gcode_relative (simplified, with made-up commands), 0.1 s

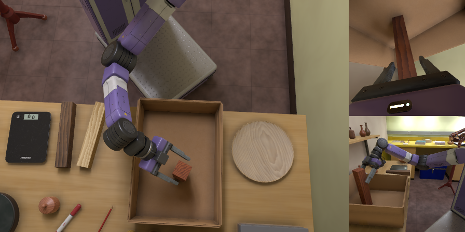R 782 -419 972, 68 31 -66, -41 91 0, 80. Camera 818 -466 1925, -20 15 -97, 62 78 -1

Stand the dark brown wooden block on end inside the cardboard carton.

G91 G1 X-9.0 Y-4.5 Z5.5 A-1.0 B-0.5 C1.0 S79.5
